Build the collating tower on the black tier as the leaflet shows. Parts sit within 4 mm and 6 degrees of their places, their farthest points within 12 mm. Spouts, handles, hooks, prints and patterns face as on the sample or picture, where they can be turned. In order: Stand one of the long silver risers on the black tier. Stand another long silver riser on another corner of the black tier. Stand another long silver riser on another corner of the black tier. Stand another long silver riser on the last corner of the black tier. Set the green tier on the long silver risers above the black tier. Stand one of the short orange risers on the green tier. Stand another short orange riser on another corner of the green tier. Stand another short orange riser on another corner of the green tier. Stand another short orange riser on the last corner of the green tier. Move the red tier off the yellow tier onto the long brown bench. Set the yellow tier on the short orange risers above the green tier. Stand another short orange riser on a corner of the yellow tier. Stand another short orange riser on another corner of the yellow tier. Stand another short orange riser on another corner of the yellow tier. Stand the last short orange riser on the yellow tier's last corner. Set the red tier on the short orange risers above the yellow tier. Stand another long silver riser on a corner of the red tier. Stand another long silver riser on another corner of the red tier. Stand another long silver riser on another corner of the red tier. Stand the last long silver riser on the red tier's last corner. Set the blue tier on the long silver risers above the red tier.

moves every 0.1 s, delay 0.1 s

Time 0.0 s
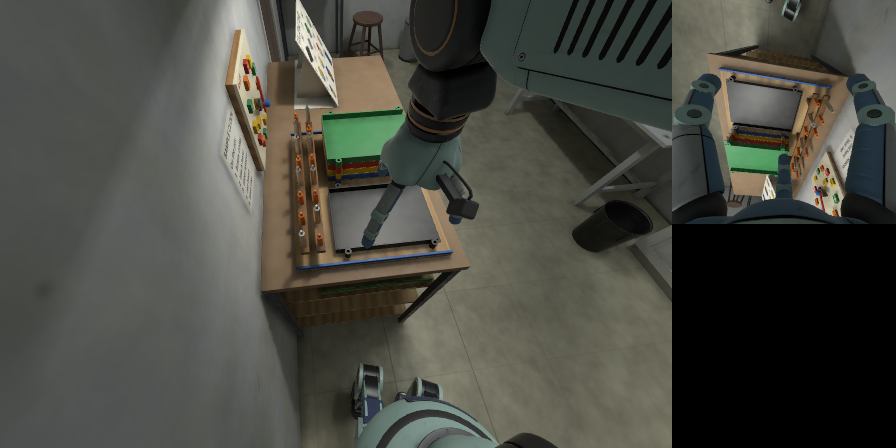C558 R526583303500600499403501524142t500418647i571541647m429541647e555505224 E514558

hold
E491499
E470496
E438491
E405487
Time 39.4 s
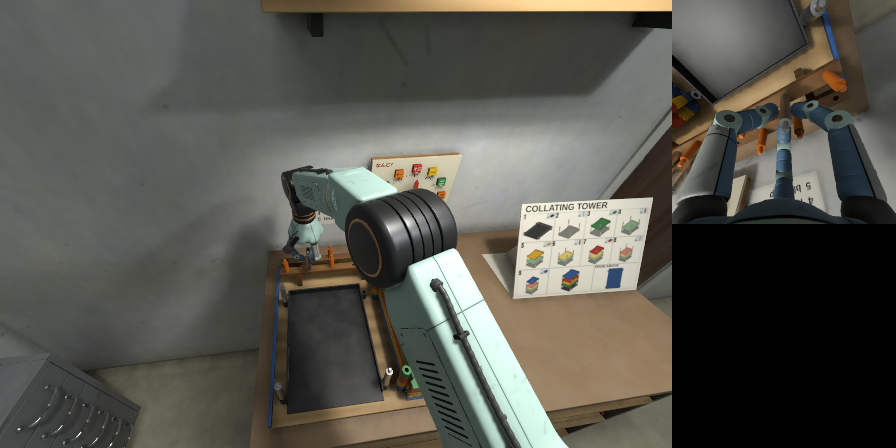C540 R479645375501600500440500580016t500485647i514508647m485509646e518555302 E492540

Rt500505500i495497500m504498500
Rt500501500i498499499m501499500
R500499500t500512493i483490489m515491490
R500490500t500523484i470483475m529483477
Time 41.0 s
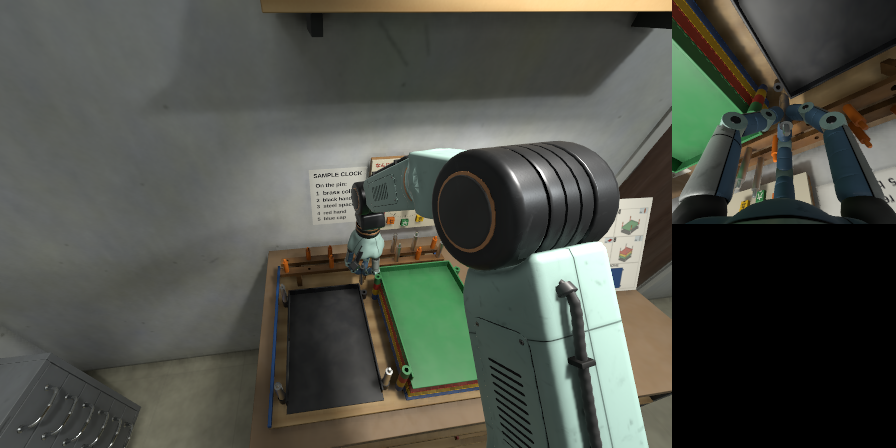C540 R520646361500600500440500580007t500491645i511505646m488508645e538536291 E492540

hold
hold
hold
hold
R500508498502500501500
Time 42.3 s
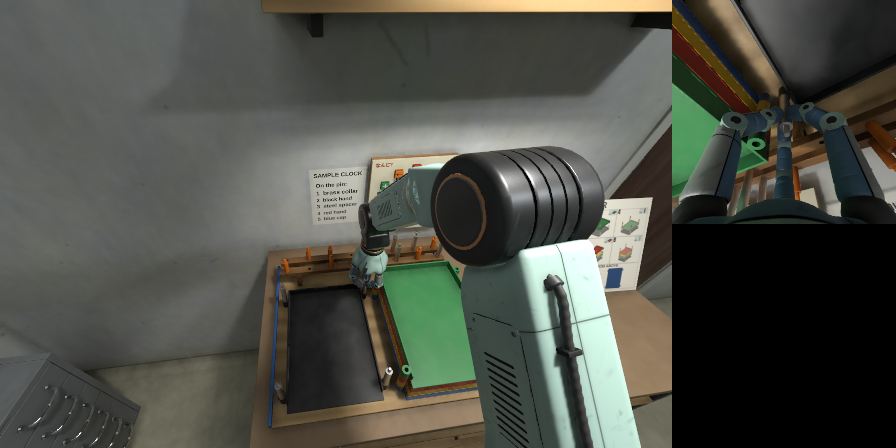C540 R522656361498600504440495580008t500491645i511506646m488508645e538538294 E492540

hold
Rt500520487i471486477m527483478
R500505500t500507496i489495494m511493494
R500503500t500499500i501500500m499500500
R500502500t500497500i502501500m498501500
R500498500t500495500i503502500m496502500
R500487500t500492501i504503500m495503500
R501476500t500493501i505504500
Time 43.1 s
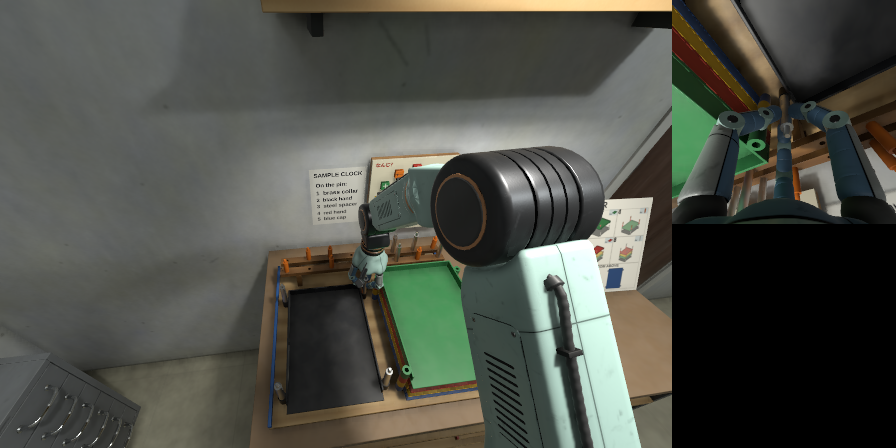C540 R522656360498600504440496580016t500486645i514507646m485509646e539537292 E492540

R504465498500502500500i503502501m499500501
R511459496499505501500t500498501
R525474492497511503500
R538492489496515505500
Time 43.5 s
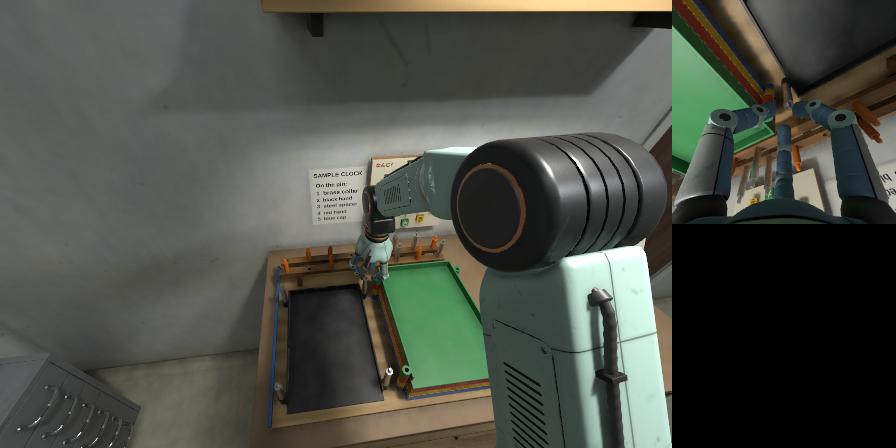C540 R525641359497600503444495583024t500480646i518510647m482510647e542530286 E492540

R544501488495518505500
R545502487495518505500
R544503486495518505500
R545502486495518505500
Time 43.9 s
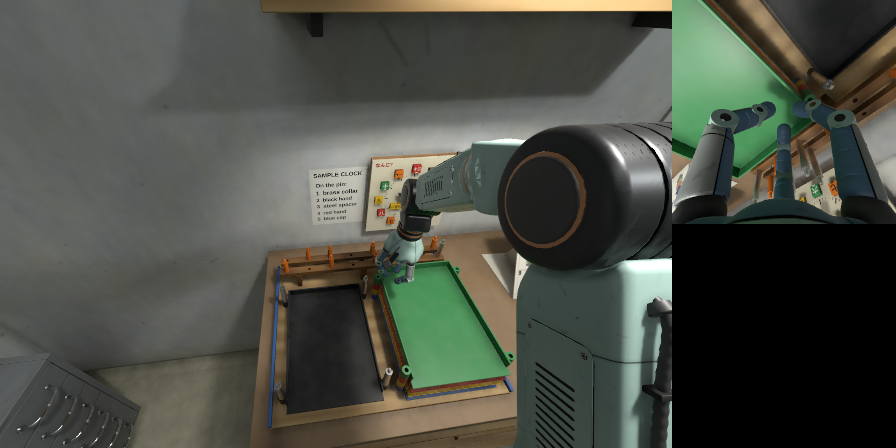C540 R544641353489599498468498595024t500480647i518510647m483510647e551528283 E492540

R544502487495518505500
R544502487495518504500
R544502486495518504500
R543502486495518505500
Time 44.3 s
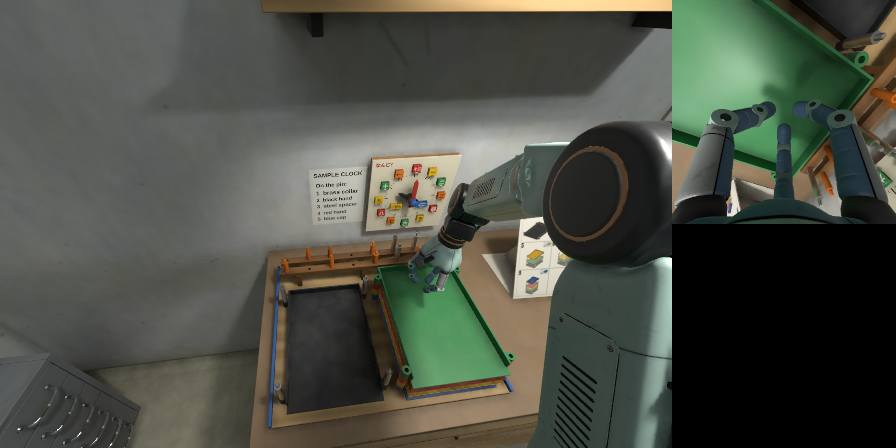C540 R562642347481598495495504600024t500480647i518510647m483510647e559528283 E492540

R544503486495518505500
R544503486495517504500
R543502486495517504500
R540502488496516504500
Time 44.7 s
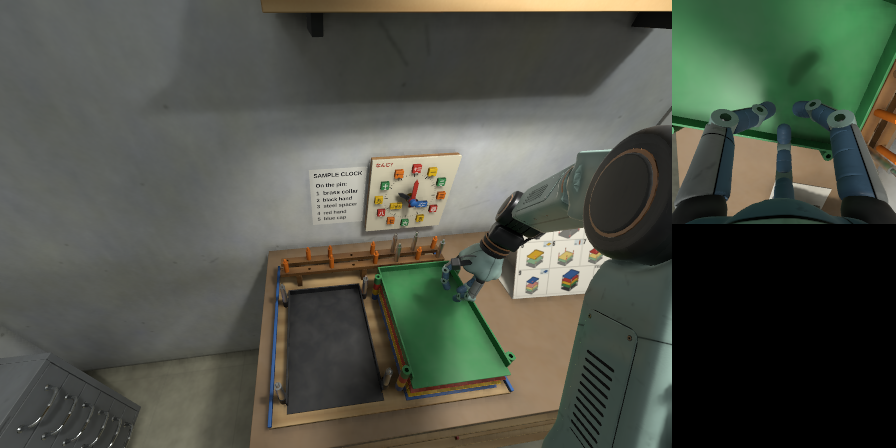C540 R581642341472596495521511597024t500480647i518510647m483510647e569530283 E492540

R530507491497512503500
R517510494498507502500
R508507497499504501500
hold
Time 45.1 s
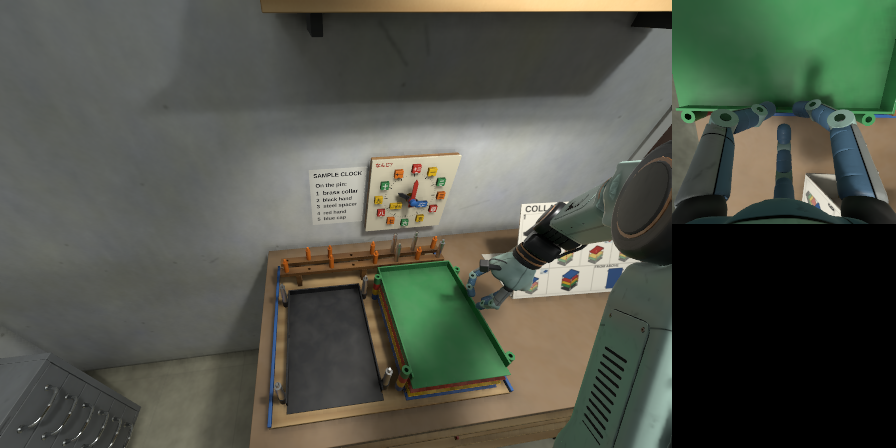C540 R592645337466594496536517592024t500480647i518510647m483510647e575532284 E492540

R500500500
hold
hold
R495507504
R490513507499500499500
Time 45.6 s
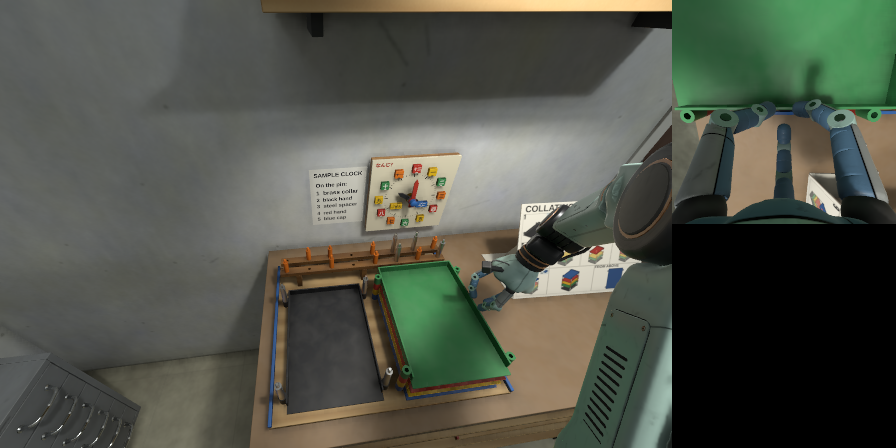C540 R592646338466594496537517592024t500480647i518510647m483510647e575533285 E492540

R492517506
R497517502
R500511500
hold
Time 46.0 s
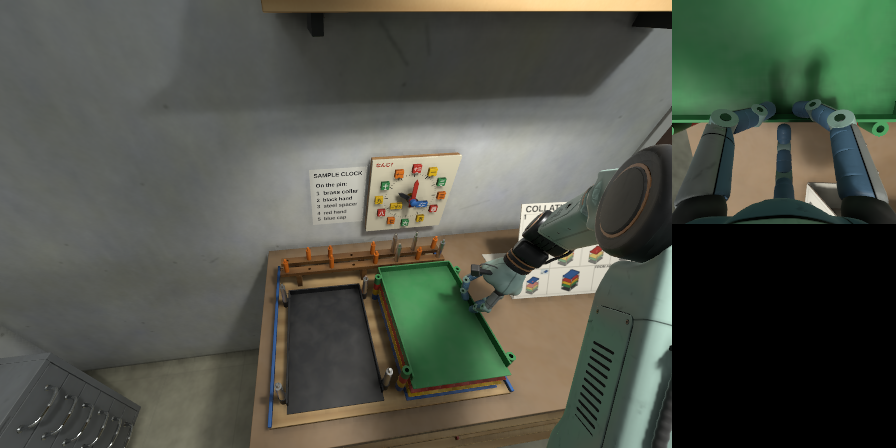C540 R590653339467594495537517591024t500480647i518510647m483510647e575536288 E492540

R500501500
R500500500
Rt500505500i495497500m504497500
hold
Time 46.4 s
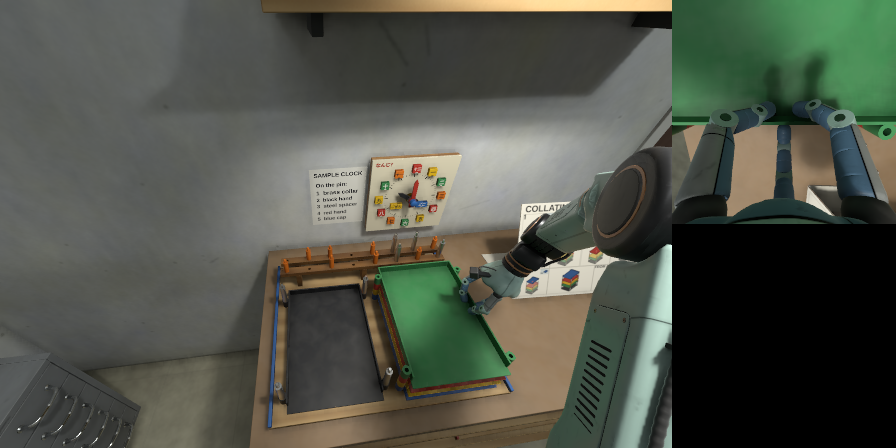C540 R590653340467594495537517591022t500481647i517509647m484510647e575536288 E492540

Rt500505500i495497500m504497500
Rt500505500i494497500m505498500
Rt500505500i495497500m505498500
Rt500506500i494497500m505498500
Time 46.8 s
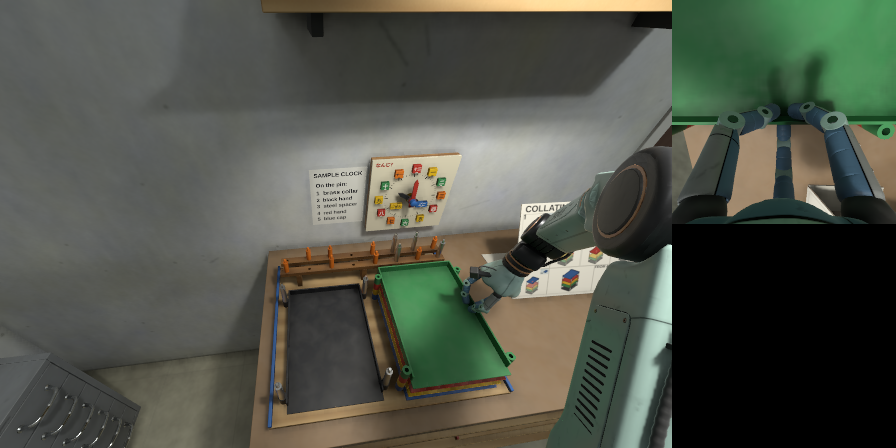C540 R590653340467594496537517591010t500487647i511506647m489507647e575536288 E492540

Rt500506499i494497499m501499499
Rt500507499i493497499
Rt500508496i491496495m509495495
Rt500518489i478488483m525486484
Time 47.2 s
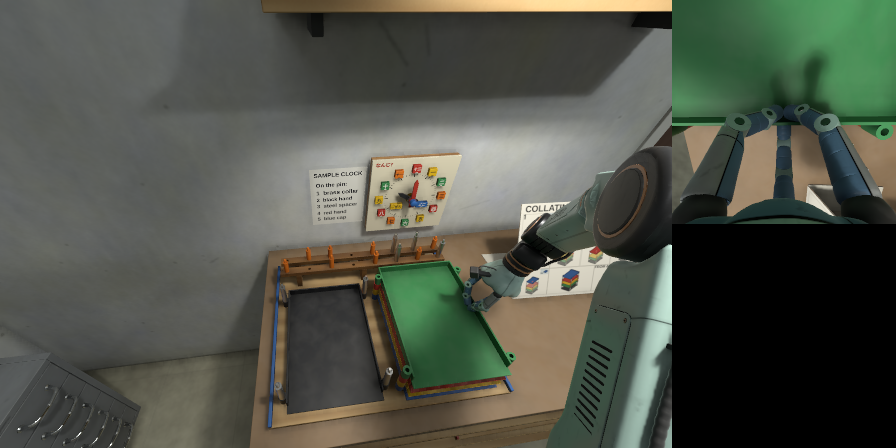C540 R590653340467594496537517591004t500491648i507503647m488507647e575536288 E492540

Rt500528479i467482468m536479469
Rt500530477i465481464m538478464
hold
hold
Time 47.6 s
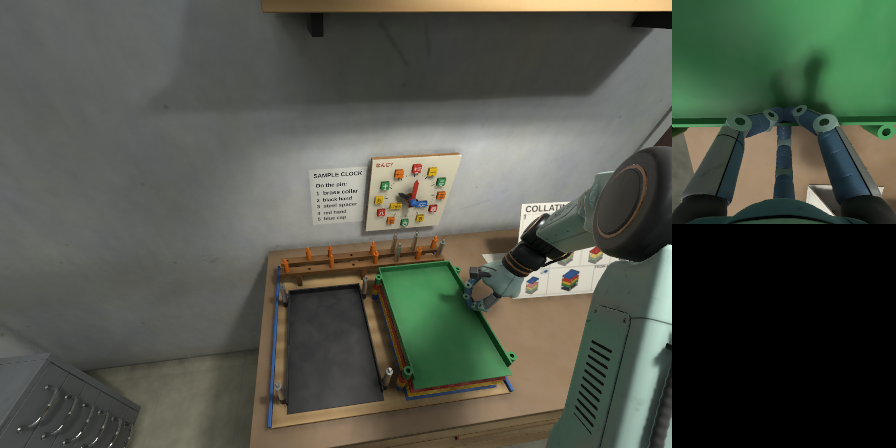C540 R590653340468595496537517591000t500493646i505502645m490506646e575536288 E492540

R501495500500500501500i466482466
R503490500500502502500
R504483500500504503500t500528478
R505480500500504503500i466482465
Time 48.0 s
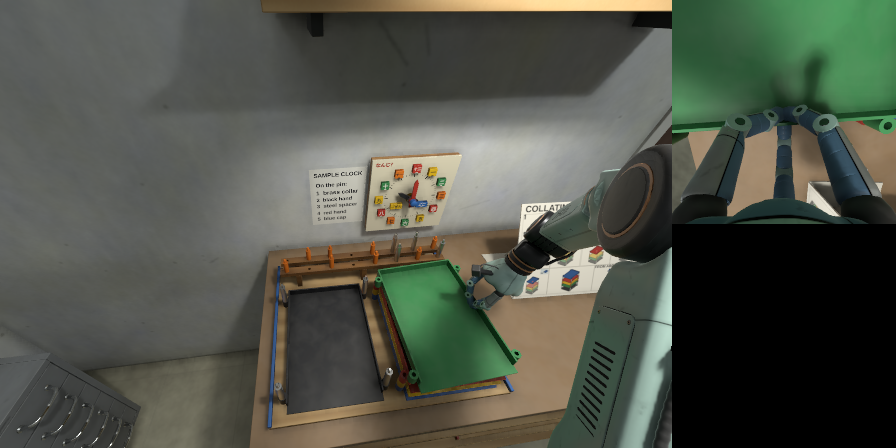C540 R591649340467594497540517590000t500493646i505501645m490506646e575534286 E492540

R505481500499504503500
R504486501
R502492500500501502500
hold
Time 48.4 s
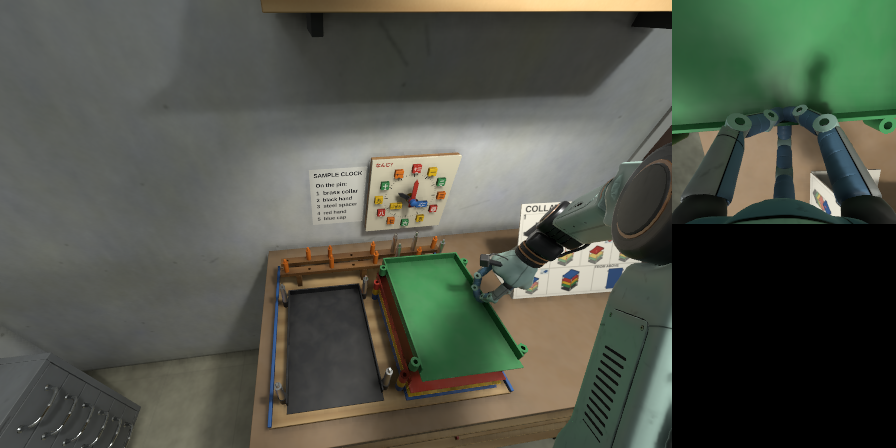C540 R592644340465594498543518589000t500493646i505502645m490506646e575532284 E492540

hold
R500499500499500502500
hold
R500499500500500502500
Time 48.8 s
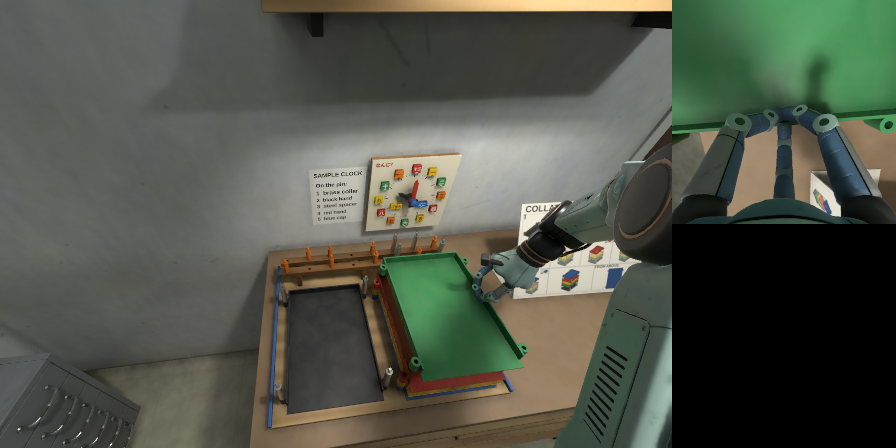C540 R592643340464593498543519588000t500493646i505502645m490506646e575533284 E492540

hold
hold
R499498500
R496496500
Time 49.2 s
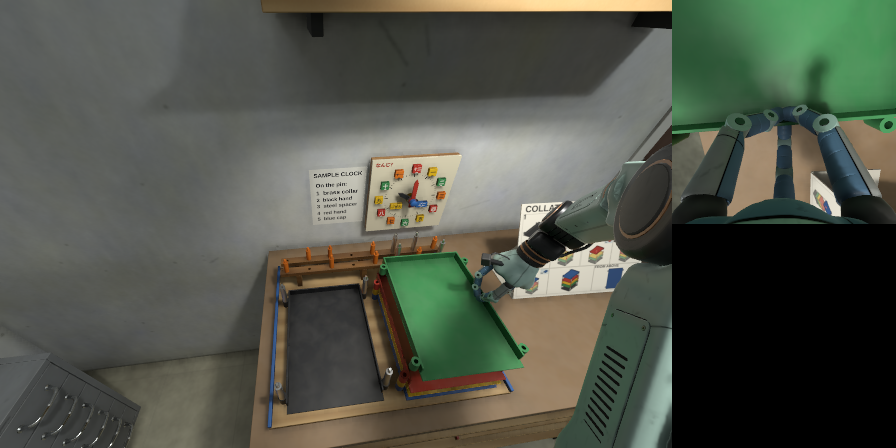C540 R592643340464593498543518588000t500493646i505502645m490506646e575533284 E492540

R488493499
R480492497
R470493496
R461495496
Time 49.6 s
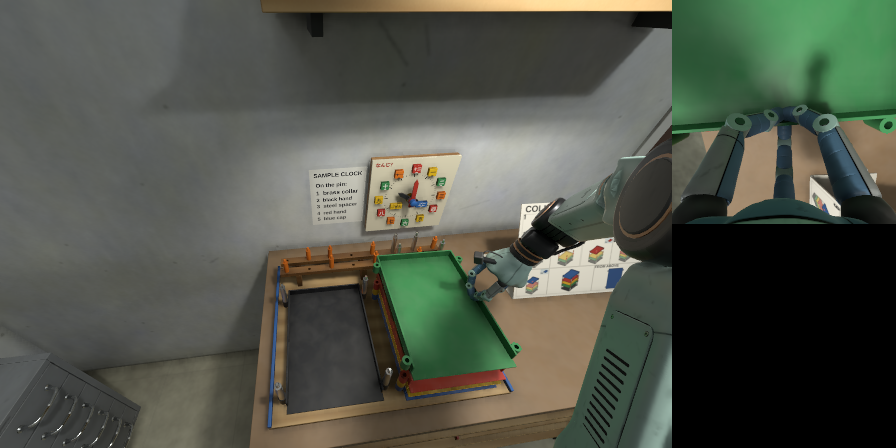C540 R583641339464593498543518589000t500493646i505502645m490506646e570529281 E492540

R453498496
R449500495
R447500494
R448500494
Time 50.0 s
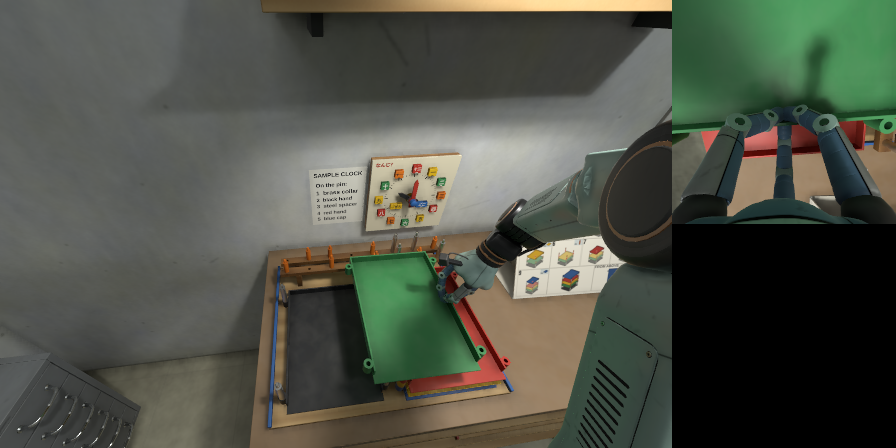C540 R562641337465594498543518589000t500493646i505502645m490506646e561525277 E492540

R447500494
R448500494
R448500494
R448500495
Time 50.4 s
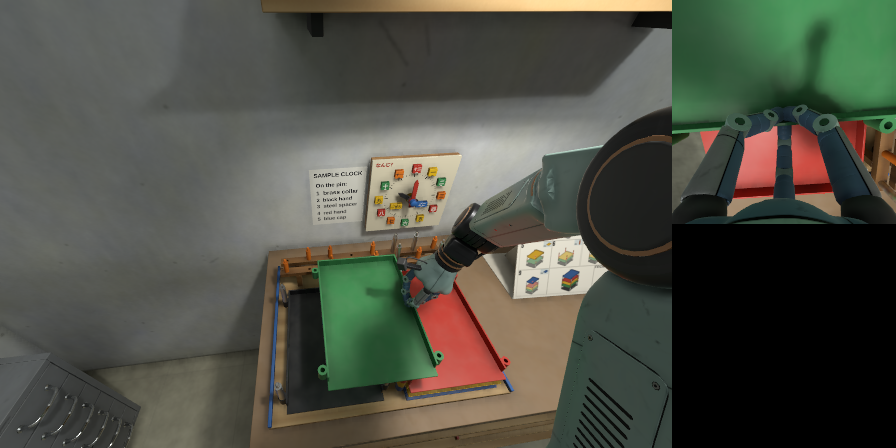C540 R539641334465594498543518589000t500493646i505502645m490506646e553523274 E492540

R452500495
R458502495
R468503497
R477504498
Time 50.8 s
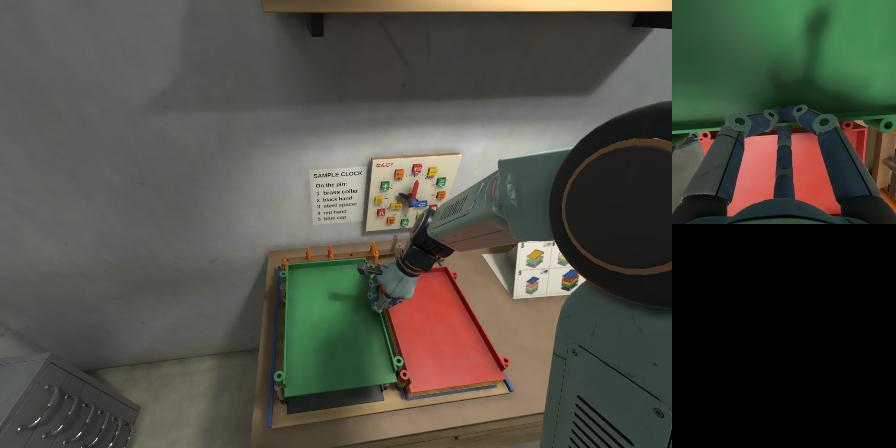C540 R521643332465594498543518589000t500493646i505502645m490506646e547522273 E492540

R487503499500501501500
R493502500
R498501500500500502500
hold
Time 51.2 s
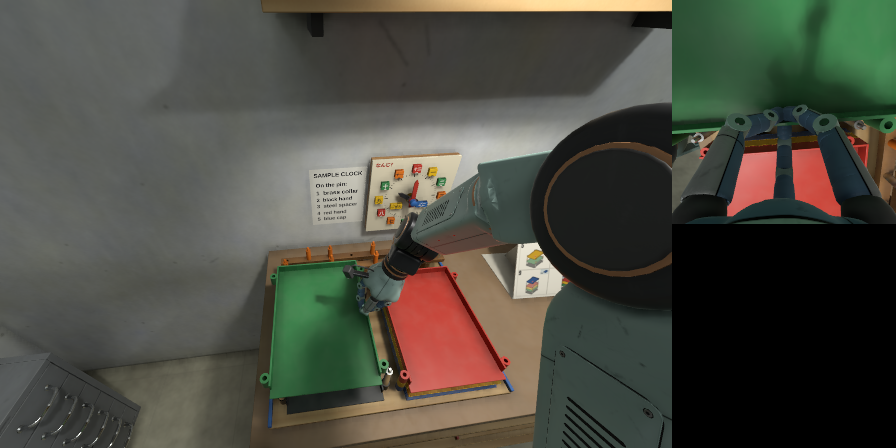C540 R517644332465594498543518588000t500493646i505502645m490506646e546523274 E492540

hold
hold
hold
R501499500
R503499501
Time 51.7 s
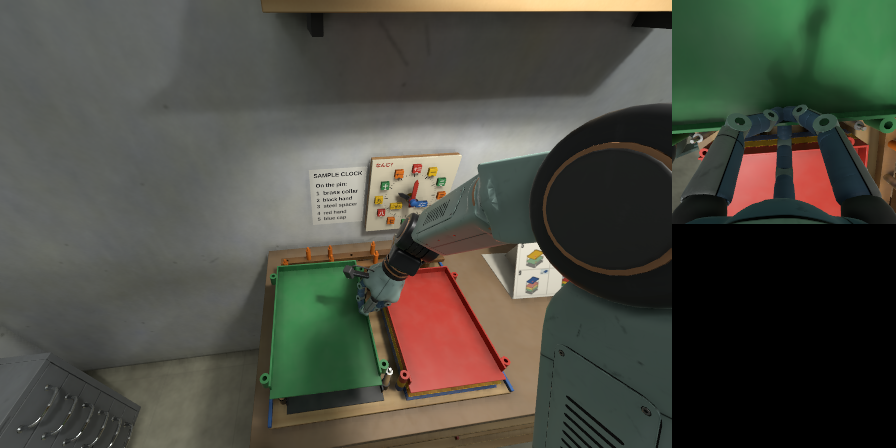C540 R517644332465594498543518588000t500493646i505502645m490506646e546523274 E492540

R505500501
R506500501
R506500500
R506500501
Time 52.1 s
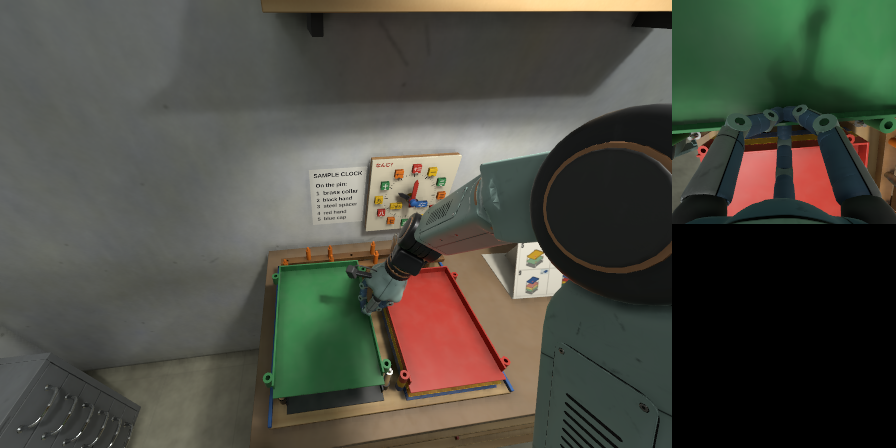C540 R519645333465594498543518588000t500493646i505502645m490506646e547523274 E492540

R505500501
R505501501
R504502500
R502503500
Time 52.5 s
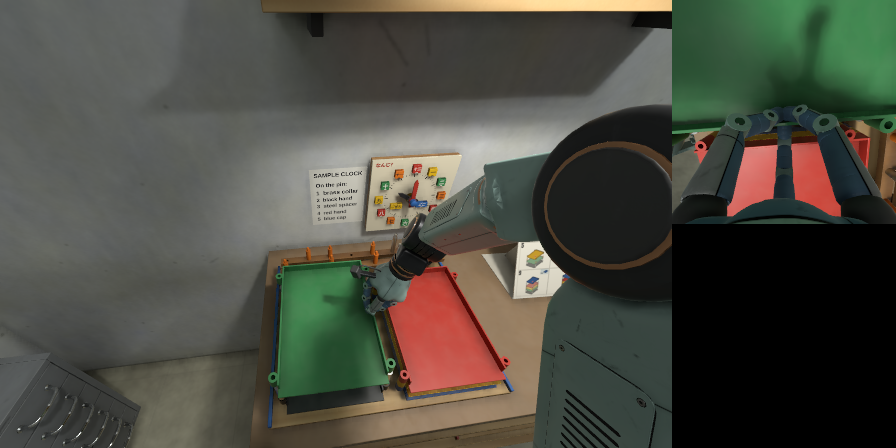C540 R521646333465594498543518588000t500493646i505502645m490506646e547523275 E492540

R501504500
R500505500
R500505500500500500500
R500504500
